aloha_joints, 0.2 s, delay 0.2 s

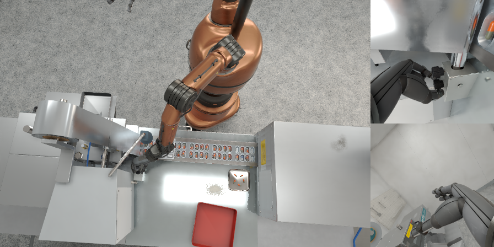R joints -15 18 15 133 9 -52 62, 481 63 474, 47 88 -2, 88 -47 1, 81, tips 13 -10 103, 18 89 104, 3 90 105, -11 90 102. L joints 45 52 -21 91 -24 -44 -34, 406 678 69, 13 69 -71, -98 -2 -19, 13, tips 12 -22 104, 14 -58 105, 5 -37 53, -9 -36 48. Torso joints 292. Camera 194 743 1275, 0 -26 -97, -100 -6 2
[0.780, 0.905, -0.375, 1.593, -0.422, -0.774, -0.585, 0.17, 0.012, -0.022, 0.104, 0.014, -0.058, 0.105, 0.005, -0.037, 0.053, -0.009, -0.036, 0.048, -0.267, 0.307, 0.263, 2.320, 0.152, -0.899, 1.077, 1.00, 0.013, -0.010, 0.103, 0.018, 0.089, 0.104, 0.003, 0.090, 0.105, -0.011, 0.090, 0.102, 0.292]

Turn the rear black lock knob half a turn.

[0.913, 0.917, -0.341, 1.484, -0.920, -0.862, -0.380, 0.21, 0.013, -0.019, 0.104, 0.013, -0.059, 0.105, 0.005, -0.037, 0.062, -0.009, -0.034, 0.054, -0.268, 0.307, 0.263, 2.320, 0.153, -0.900, 1.076, 1.00, 0.013, -0.010, 0.103, 0.018, 0.089, 0.104, 0.003, 0.090, 0.105, -0.011, 0.090, 0.102, 0.292]
